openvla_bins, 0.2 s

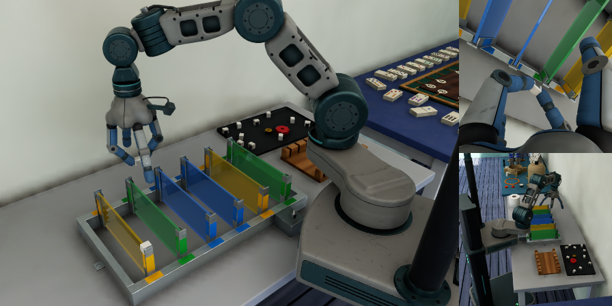R -216 12 979, 2 88 47, -89 23 -39, 11, tips 0 -16 155, 97 0 156, 0 14 155, -97 0 156. Base. Camera 692, 2 -84 -54

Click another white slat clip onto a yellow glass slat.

103 143 108 127 114 118 0 128 128 128 128 128 128 128 128 128 128 128 128 128 128 128
